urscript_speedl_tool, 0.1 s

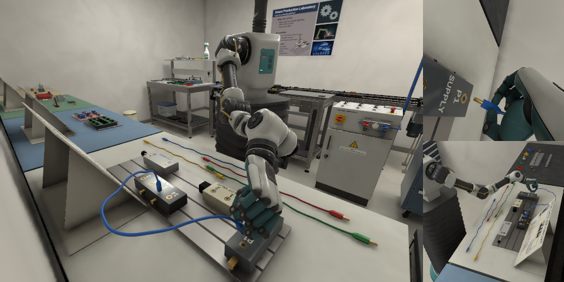R 50 291 275, -64 72 -28, 40 0 -92, 2, tips 18 35 106, 18 57 109, 7 46 62, -11 43 55, -22 42 50. Base. Camera 385, 0 38 92, 100 0 0

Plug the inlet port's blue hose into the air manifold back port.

speedl(in_tool([0.011, 0.004, 0.073, 0.00, 0.00, 0.00]), a=5)
rq_move(255)
set_thumb([0.000, 0.000, 0.000])
set_index([0.000, 0.000, 0.000])
set_middle([0.000, 0.000, 0.000])
set_ring([0.000, 0.000, 0.000])
set_little([0.000, 0.000, 0.000])
set_base([0.000, 0.000, 0.00])
